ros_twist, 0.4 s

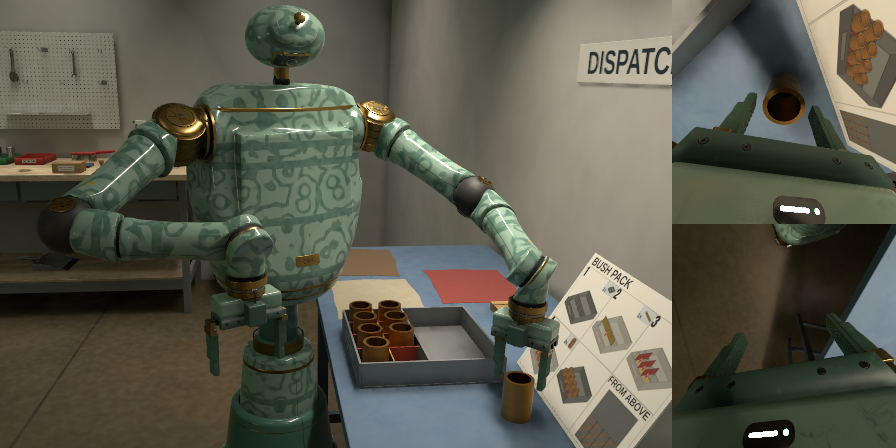R 352 -238 156, 0 0 -100, 0 100 0, 110. L 551 228 85, -1 0 -100, 95 30 -1, 73. Base. Camera 1225 -625 634, -82 53 -24, 54 84 1

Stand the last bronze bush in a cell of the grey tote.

right_twist: {linear: {x: 0.000, y: 0.000, z: 0.000}, angular: {x: 0.00, y: 0.00, z: 0.00}}
right_gripper: {position: 0.110}
left_twist: {linear: {x: 0.000, y: -0.001, z: -0.020}, angular: {x: 0.00, y: 0.00, z: 0.00}}
left_gripper: {position: 0.073}
cmd_vel: {linear: {x: 0.000, y: 0.000}, angular: {z: 0.000}}
